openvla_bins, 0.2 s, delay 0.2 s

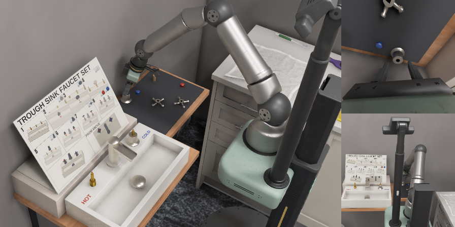R -185 -108 1987, -37 64 67, -14 68 -72, 53. Camera 1382, 7 -72 -69

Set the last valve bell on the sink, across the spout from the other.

128 133 132 128 128 128 123
